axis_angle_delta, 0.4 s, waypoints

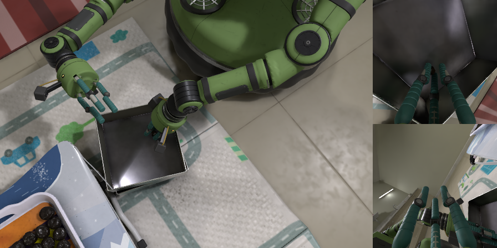R 519 -321 339, 63 75 21, 71 -45 -55, 29. L 489 -240 104, 22 -41 -88, 34 -82 47, 20. Camera 720 -103 1009, -29 -5 -96, -18 98 1

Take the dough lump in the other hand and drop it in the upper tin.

right position: 0.0 0.0 0.0
left gripper: 3.0
